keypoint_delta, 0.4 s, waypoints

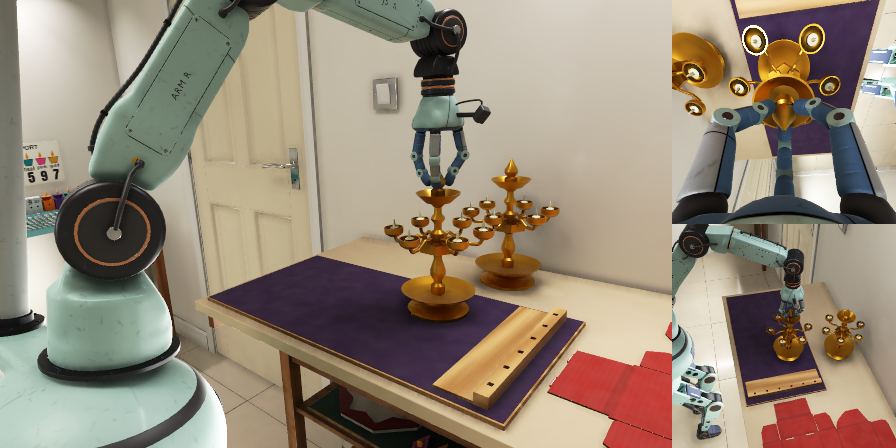R 183 142 845, 0 100 0, -98 0 -19, 25, tips 0 -20 148, 18 10 148, -17 11 148. Base. Camera 418, -1 25 97, 100 6 0

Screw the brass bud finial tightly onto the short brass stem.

R500501500475500474524500526t500530481i465480472m535479472 B500500500
